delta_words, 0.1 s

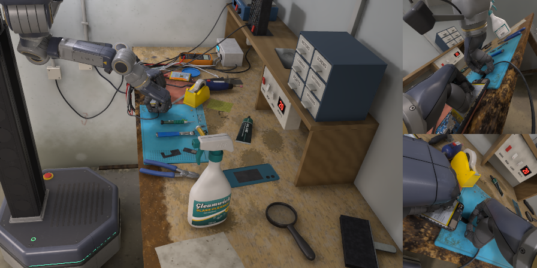R -93 754 1134, 1 100 -3, 100 -1 9, 0, tips 17 37 106, 19 52 108, 7 45 63, -10 43 56, -22 42 51. L -106 736 1212, 46 81 -36, -63 58 52, 0, tips 21 -44 80, 17 -50 125, 6 -44 75, -10 -40 66, -22 -38 60. Base. Camera 754, 5 59 81, 100 -8 0

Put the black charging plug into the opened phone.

R down 2 away 6 tipaway 0t502512493i503487491m500500500r500500500l500500500 L down 20 near 1 tipaway 1 tipleft 1t500500500i499502499m500500500r500500500l500500500 B500500500
